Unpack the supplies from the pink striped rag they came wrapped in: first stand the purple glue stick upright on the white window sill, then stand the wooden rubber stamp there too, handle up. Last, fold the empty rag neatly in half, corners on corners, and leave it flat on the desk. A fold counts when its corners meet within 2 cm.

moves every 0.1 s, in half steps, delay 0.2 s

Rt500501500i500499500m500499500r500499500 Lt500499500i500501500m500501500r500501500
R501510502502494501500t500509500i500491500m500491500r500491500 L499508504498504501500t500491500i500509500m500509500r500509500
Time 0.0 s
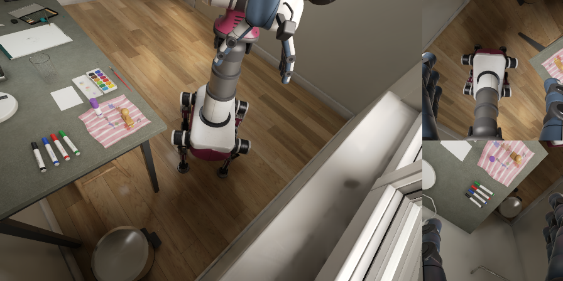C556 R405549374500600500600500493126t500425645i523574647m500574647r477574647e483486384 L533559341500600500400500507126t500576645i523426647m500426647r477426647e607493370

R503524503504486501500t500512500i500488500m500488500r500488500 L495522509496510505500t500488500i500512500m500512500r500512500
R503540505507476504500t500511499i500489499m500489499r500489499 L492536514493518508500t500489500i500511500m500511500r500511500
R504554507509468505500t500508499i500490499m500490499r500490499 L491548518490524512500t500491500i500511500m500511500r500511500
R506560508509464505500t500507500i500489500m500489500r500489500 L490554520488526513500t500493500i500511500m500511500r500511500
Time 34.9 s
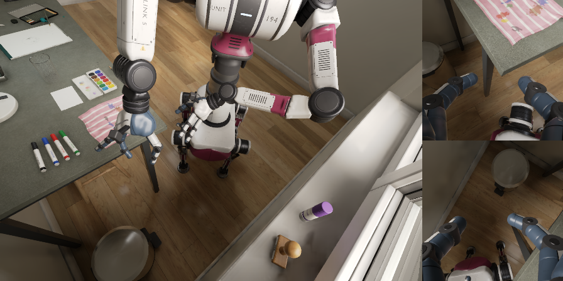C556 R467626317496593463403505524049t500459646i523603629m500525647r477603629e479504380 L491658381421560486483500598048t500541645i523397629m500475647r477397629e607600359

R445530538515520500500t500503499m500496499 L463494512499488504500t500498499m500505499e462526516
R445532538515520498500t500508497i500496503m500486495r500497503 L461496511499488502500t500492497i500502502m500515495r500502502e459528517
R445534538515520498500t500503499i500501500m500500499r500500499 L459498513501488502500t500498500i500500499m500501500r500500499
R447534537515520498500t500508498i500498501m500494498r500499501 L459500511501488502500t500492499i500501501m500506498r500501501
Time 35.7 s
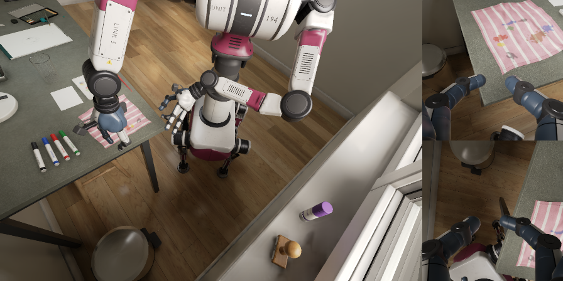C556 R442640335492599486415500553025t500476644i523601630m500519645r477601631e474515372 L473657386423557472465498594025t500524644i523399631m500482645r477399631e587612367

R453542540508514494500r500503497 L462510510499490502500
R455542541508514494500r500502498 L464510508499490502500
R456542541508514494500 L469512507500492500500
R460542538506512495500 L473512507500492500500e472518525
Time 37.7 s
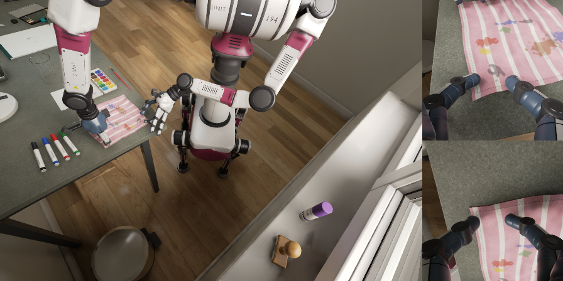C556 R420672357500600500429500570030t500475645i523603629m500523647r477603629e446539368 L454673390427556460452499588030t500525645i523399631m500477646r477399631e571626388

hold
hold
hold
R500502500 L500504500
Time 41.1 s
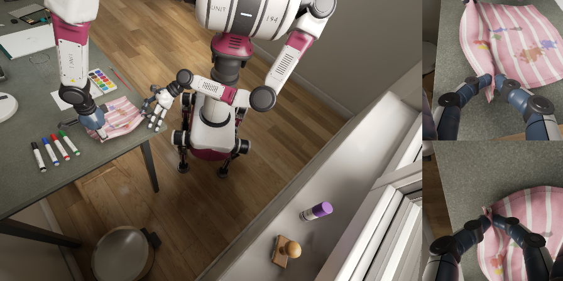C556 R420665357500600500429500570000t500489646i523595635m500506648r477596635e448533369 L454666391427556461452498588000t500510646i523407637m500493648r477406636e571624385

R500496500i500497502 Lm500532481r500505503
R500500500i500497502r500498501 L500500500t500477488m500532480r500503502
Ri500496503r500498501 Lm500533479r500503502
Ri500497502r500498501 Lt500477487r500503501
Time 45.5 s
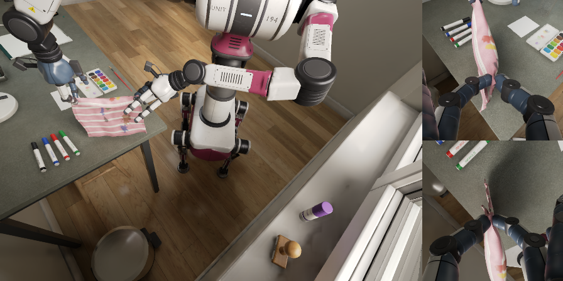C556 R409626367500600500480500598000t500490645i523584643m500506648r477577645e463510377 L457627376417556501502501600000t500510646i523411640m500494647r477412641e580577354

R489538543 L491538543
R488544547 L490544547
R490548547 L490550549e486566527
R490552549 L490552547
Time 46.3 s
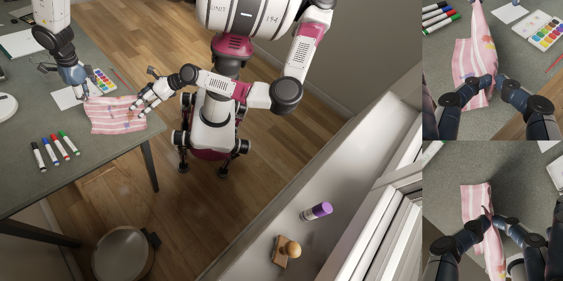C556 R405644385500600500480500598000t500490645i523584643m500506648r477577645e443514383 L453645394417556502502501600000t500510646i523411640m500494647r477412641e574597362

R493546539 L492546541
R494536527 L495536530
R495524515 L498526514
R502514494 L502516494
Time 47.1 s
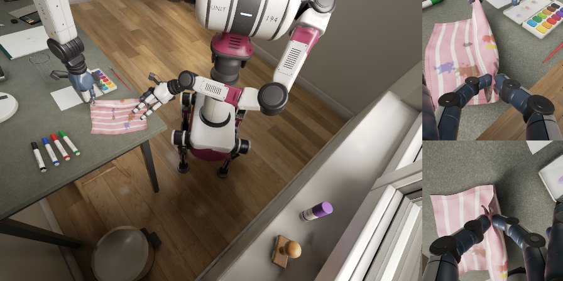C556 R404657392500600500480500598000t500490645i523584643m500506648r477577645e424522392 L452659401417556501502501600000t500510646i523411640m500494647r477412641e572610371

R508516459e524518468 L507518461
R507520462e516524473 L507522462
R507522471e511526478 L507522471
R503514484e503514490 L505514483
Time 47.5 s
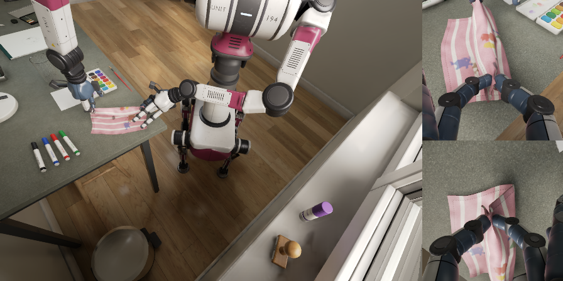C556 R406661383500600500480500598000t500490645i523584643m500506648r477577645e431527382 L454662392417556502502501600000t500510646i523411640m500494647r477412641e575608368

R502504494e501502498 L502504494
Re498502501
hold
hold
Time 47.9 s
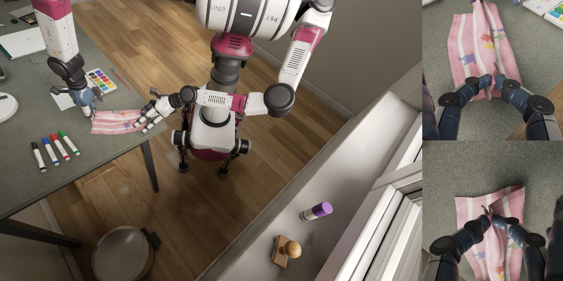C556 R406663381499600500480500598000t500490645i523584643m500506648r477577645e432529381 L454664389417556501502501600000t500510646i523411640m500494647r477412641e576608368

hold
R500502487 L500502492496500499500
R501504475 L501504482492500498500
R503506470 L502506473490500497500
R503508468 L502508471488500499500
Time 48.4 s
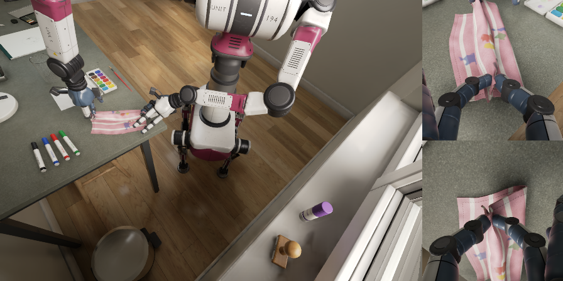C556 R406663379499600500480500598000t500490645i523584643m500506648r477577645e433530380 L454664388417556500502503600000t500510646i523411640m500494647r477412641e575607367

R505512470 L502510473486500498500
R504514474 L502512478487498496500
R503516484 L502514486
R500516494 L501518496498500499500
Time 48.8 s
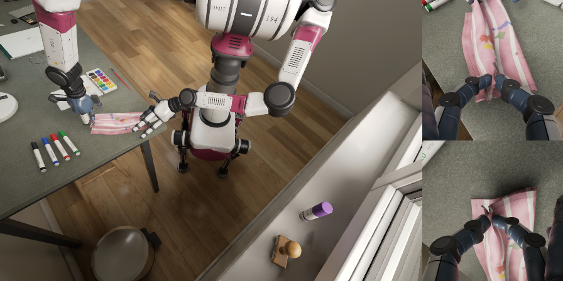C556 R407666372499600500480500598000t500490645i523584643m500506648r477577645e439534374 L455667382418558494502513599000t500510646i523411640m500494647r477412641e575606367

R499516502 L499520502
R498518508 L498518508
R497518510 L497516510
R498514508 L497514510
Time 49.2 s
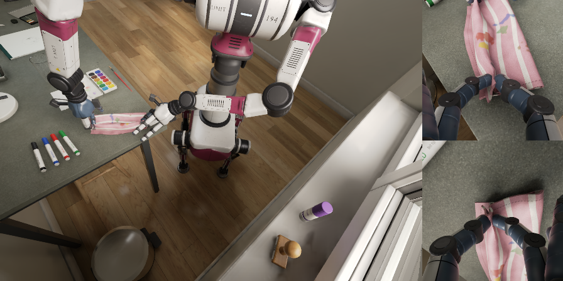C556 R407669372499600500480500598000t500490645i523584643m500506648r477577645e437537374 L455670382419558494502514599000t500510646i523411640m500494647r477412641e574608369

R499506504
R499502502 L501502502
hold
hold
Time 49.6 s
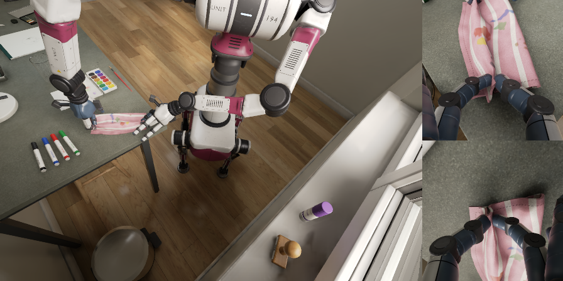C556 R407671373499600500480500598000t500490645i523584643m500506648r477577645e435539374 L454672383419558494502514599000t500510646i523411640m500494647r477412641e574610370

hold
R499480510 L498480508502500501500
R496458520 L497458516506500502500
R494440527e502444521 L495440526510500503500
R494436536e503440526 L492434535510500503500e498478487
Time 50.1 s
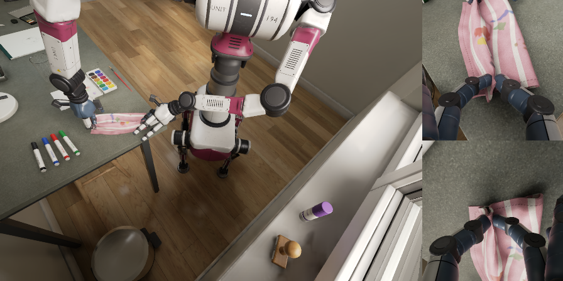C556 R406670374499600500480500598000t500490645i523584643m500506648r477577645e435537375 L454671384418558494502513599000t500510646i523411640m500494647r477412641e574609369

R491438543e499440531 L489436543508500500500e494484492
R489444551e496448534 L490444547508500500500e491490495
R489458551e490460535 L490458547510500503500
R490478549e482474532 L491478545510502503500
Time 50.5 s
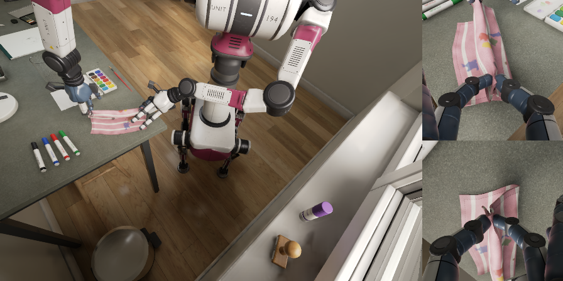C556 R405656381499600499480500598000t500490645i523584643m500506648r477577645e435524381 L453658391418557498502506600000t500510646i523411640m500494647r477412641e573605367

R489506543e466496532 L490506541
R491528539e453514532 L491528537502500501500
R494534527e457520527 L494534527
R498526514e470518518 L498528514
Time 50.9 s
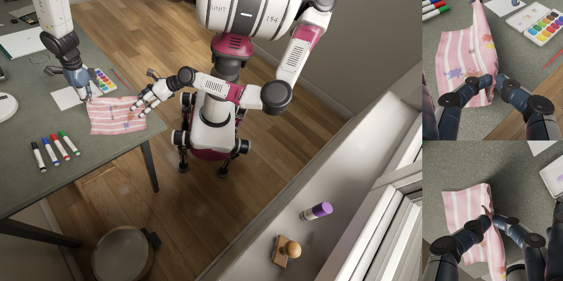C556 R403651391499600500480500598000t500490645i523584643m500506648r477577645e430518389 L451653401417556501502501600000t500510646i523411640m500494647r477412641e571606368

R502516494e493516496 L501516496498496499500
R504510478e513512477 L504508480496492499500
R506506464e524512468 L507508469494488500500
R509508457e530512463 L509510463492484500500
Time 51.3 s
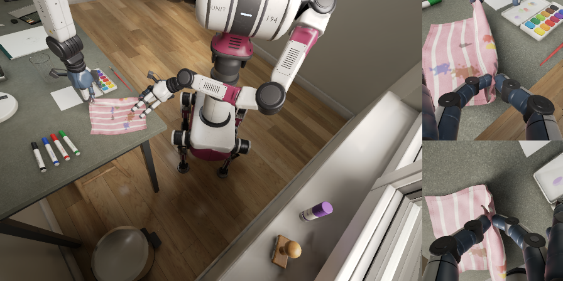C556 R403657394500600500480500598000t500490645i523584643m500506648r477577645e425523391 L450658403417556499500501600000t500510646i523411640m500494647r477412641e571611373

R511512457e527518464 L508512465490480499500
R509518461e522520469 L508516467490480499500
R508520465e516524473 L507520469492482500500
R506522466e513524477 L506522473494482500500
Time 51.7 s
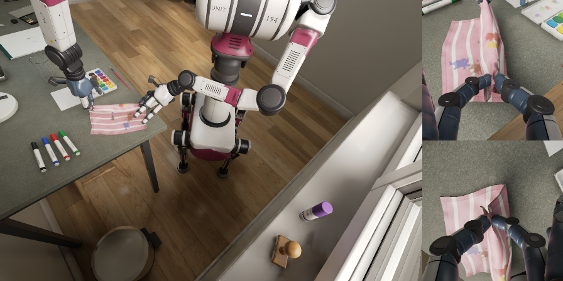C556 R404659386499600500480500598000t500490645i523584643m500506648r477577645e429526385 L452660397418556488489507599000t500510646i523411640m500493647r477412641e572615374

R504524472e510524480 L505526476498482501500
R505524476e507526483 L504526478499484502500
R504522478500502500500e506524485 L504524480499488502500
R503520482 L505520485499490502500
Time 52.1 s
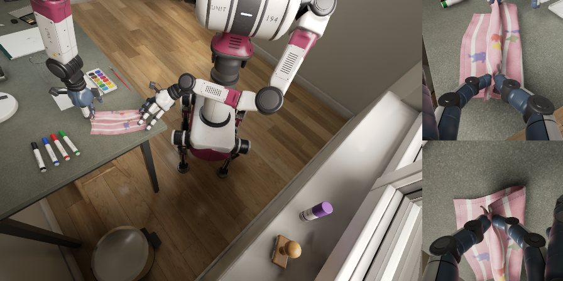C556 R405664379500600500480500598000t500490645i523584643m500506648r477577645e433531379 L453665390420555475477511597000t500510646i523411640m500493647r477412641e573620379

R503518490 L503518490500492500500
R500518500 L500516500504494501500
R498516501 L497514503506496502500
R499512504 L499514504508498502500
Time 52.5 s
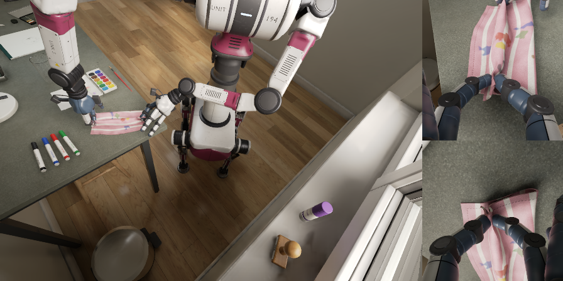C556 R406669376500600500481499598000t500490645i523584643m500506648r477577645e434536376 L454670387422555469469510595000t500510646i523411640m500493647r477412641e574623382

R501508504
hold
R500500500
hold
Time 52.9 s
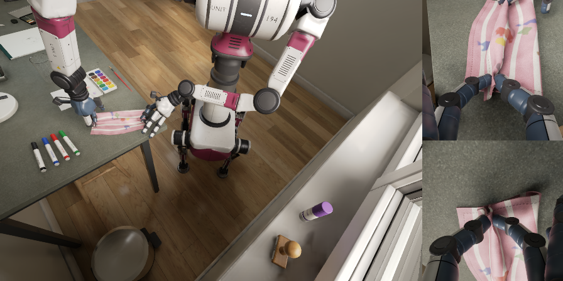C556 R406671376500600500481500598000t500490645i523584643m500506648r477577645e432538377 L454672387422555469467506594000t500510646i523411640m500493647r477412641e574625384

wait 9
R500504500 L500504500504500501500
R500506500 L500508500506500502500
R500506500 L501506498
L501502498502500501500
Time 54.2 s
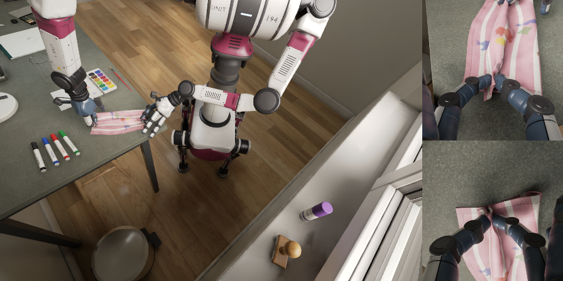C556 R406672376500600500481500598000t500490645i523584643m500506648r477577645e431538377 L454673387422555471467503594000t500510646i523411640m500493647r477412641e575625384

hold
hold
R499502498502500501500t500521488i500506496m500468479r500503499 L501502498504500499500t500478488i500499499m500532480r500497498
R499504496504500501500t500507494i500507496m500487490r500512494 L501504496506502500500t500492494i500496497m500514491r500496497
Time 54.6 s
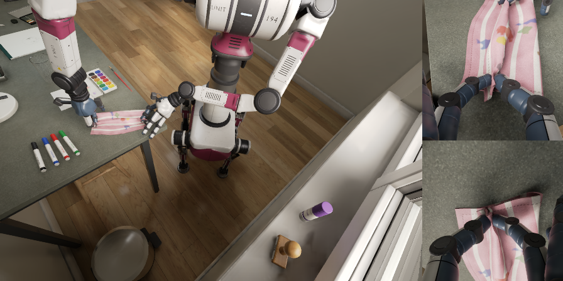C556 R406672376499600500481500598000t500490645i523584643m500506648r477577645e431538377 L454673387422555471467502594000t500510646i523411640m500493647r477412641e575625384

R502504492t500491499i500513491m500509498r500517490 L502504492506502502500t500509498i500488491m500492498r500491493
R502502492t500485500i500517487m500517499r500518489 L502504492504502501500t500515499m500483499
R500500494t500483501m500520500r500515489 L500502492502506501500t500517500m500481500r500492494
R500500494t500485501i500507494m500513501 L500502492500510500500t500515500i500496497m500487501r500493495
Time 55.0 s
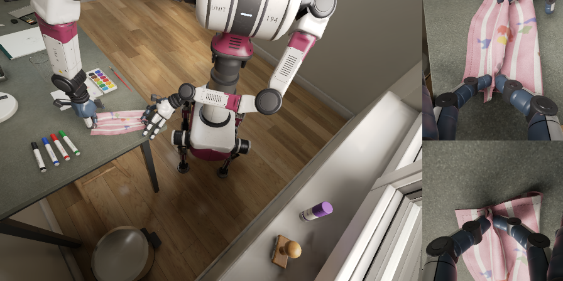C556 R406673375499600502481498598009t500485644i523595636m500512645r477593636e434540375 L454674386421555474468498595009t500515644i523404635m500488645r477409639e576624383

R502502494t500489501i500503497m500505501 L500502492500510500500t500512500i500496496
R502502494 L502502492500510500500m500496501
R500502494t500501500m500497500 L500502492500510500500t500504501m500498501r500494495
R500502492498500499500t500509498i500497503m500490497r500502498 L498502491501510498500t500493499i500501501m500508498r500496497
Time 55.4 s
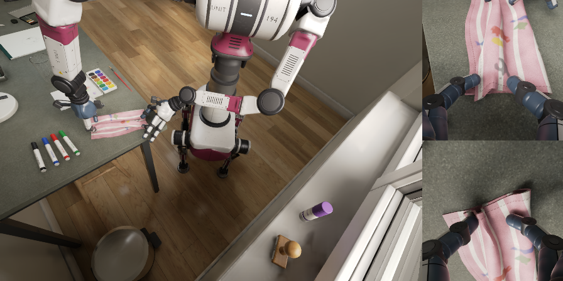C556 R406672374499600502481498598034t500472645i523602630m500524646r477598633e435540374 L454674385419555479474498597033t500528644i523400631m500478646r477403634e576622380

R500502492t500514497i500494505m500484495r500499501 L498502491501510498500t500484497i500505504m500518494r500500499
R502502494t500512497m500486495r500496503 L500502494500508500500t500477493i500506505m500527488r500505504
Rt500496502i500503497m500508503r500504497 Lt500483495i500506505m500519492r500506505
R501500498m500513504 L501500498500502500500t500492498i500506505m500506499r500506505
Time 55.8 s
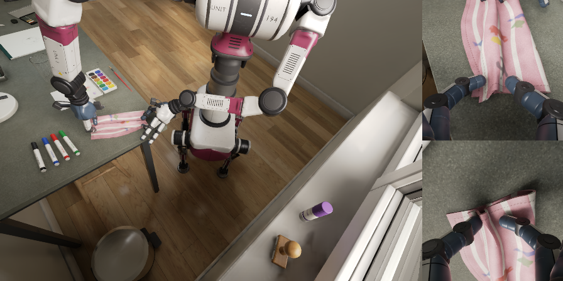C556 R407673373499600501481499598015t500480643i523598633m500513643r477597634e435540374 L454674383418556485481498598015t500522643i523401632m500488642r477401632e576618376

Ri500505496r500507494 Lt500497501i500507505m500499503r500507505
Rt500494501 Lt500499501i500507504m500496504r500507505
Rt500495501m500504501 Lt500500502i500507504m500495504r500506504
Rt500495501 Li500506503r500503502
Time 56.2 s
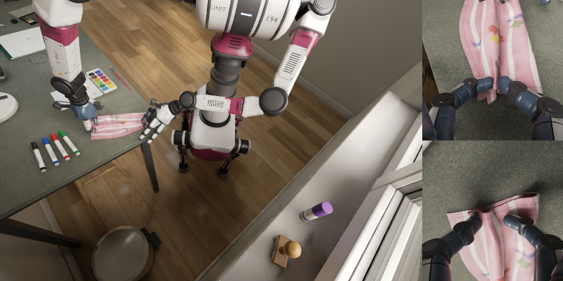C556 R407673372499600501481499598027t500477644i523603629m500522646r477602630e436540374 L454674383418556486483498598003t500514642i523410639m500494642r477409639e576617375

Lt500501501i500502501m500497502r500498499
Rt500496501 Lt500501501i500498499r500496497
Rt500496501m500503501 Li500494497m500498501r500495496
Li500493496m500498501r500494495
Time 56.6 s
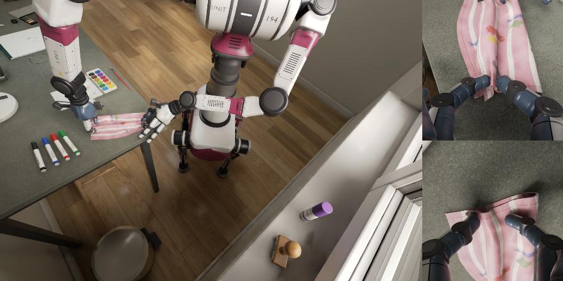C556 R407672372499600501481499598030t500475645i523603629m500523646r477602629e436540374 L454674383418556486483498598006t500514643i523415641m500490645r477410640e576617375

R500502500502500501500 Lt500501501i500493495m500498501r500496497
R500500500506500500500 Li500494496m500498501r500496497
Li500495496r500497497
R501502498m500500499 Li500496497r500497497
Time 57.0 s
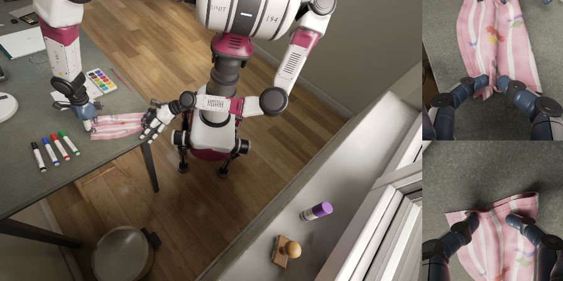C556 R407672373499600502481498598032t500474645i523603629m500524647r477602629e436540373 L454674383418556486482498598008t500515644i523407636m500489645r477405635e576617375

Rt500499500m500499499 L498502499i500497497r500497498
Li500495496r500497498
Rm500499500
Lr500499499
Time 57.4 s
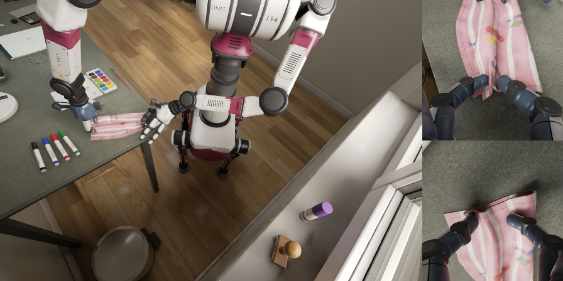C556 R407672372499600503481497598034t500473645i523603629m500524646r477602629e439541371 L454674383418556486482498598008t500515644i523404635m500488646r477401632e576617375

Rt500500501
R501502496 Li500499499
R500500494 Li500499499
R500502494502500501500
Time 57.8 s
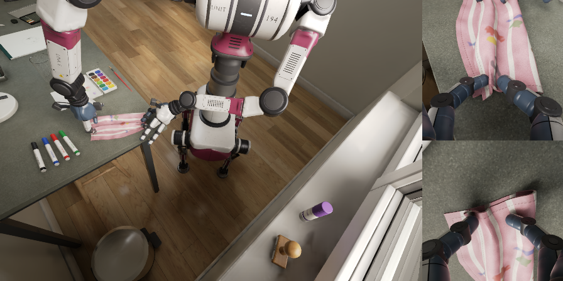C556 R407672372499600503481497598032t500474645i523603629m500524646r477602629e439541371 L454674383418556486483498598009t500515644i523399631m500488646r477400631e576617375

R502502494
R502502492502500501500
R500502492t500499500
R500502492504500501500t500499500
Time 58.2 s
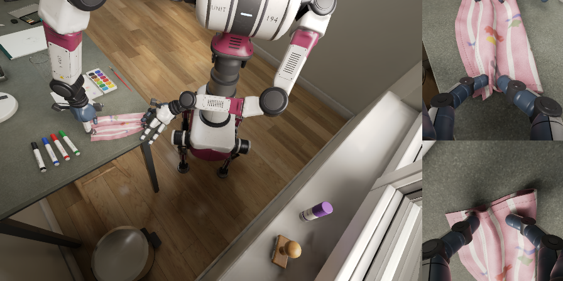C556 R407672371499600504481496598031t500475645i523603629m500524646r477602629e441542370 L454674383418556486483498598009t500515644i523400632m500488646r477400631e576617375

R500502494
R502502492504500501500t500499500
R502502494504500501500
R502502494504498501500t500498500
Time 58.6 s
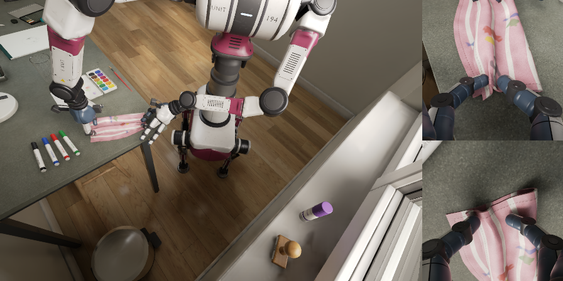C556 R407672369498600506481494598030t500476645i523603629m500524646r477602629e445544367 L454674383418556486483498598009t500515644i523400632m500488646r477400631e576617375

R500502494504500501500
hold
hold
R500502500t500497501
